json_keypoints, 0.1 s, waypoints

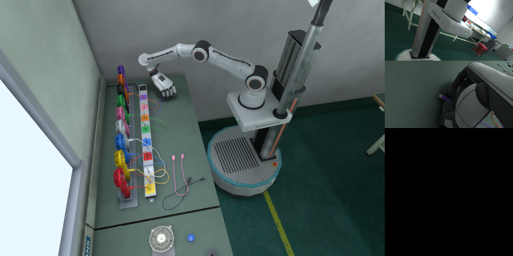R 549 -305 -2, -8 -1 -100, -61 79 4, 6, tips 24 47 154, 25 86 156, 9 62 105, -14 57 94, -30 56 85. Base. Camera 688 956 1137, -15 -62 -77, -97 25 -1
{"arm": {"points": [558.7, -304.2, 117.2, 556.9, -315.1, -3.0, 541.2, -294.6, -1.8], "thumb": [24.2, 46.9, 154.4], "index": [25.2, 86.4, 156.4], "middle": [9.3, 61.6, 105.2], "ring": [-13.9, 57.0, 94.1], "little": [-30.4, 55.7, 84.8]}, "base": [0.0, 0.0, 0.000]}

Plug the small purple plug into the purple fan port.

{"arm": {"points": [558.6, -304.8, 116.7, 556.2, -315.1, -3.5, 540.9, -294.9, -2.3], "thumb": [23.9, 46.7, 154.9], "index": [24.7, 86.0, 156.6], "middle": [9.2, 61.6, 105.3], "ring": [-14.3, 57.1, 93.3], "little": [-30.2, 55.8, 84.8]}, "base": [0.0, -0.5, 0.000]}
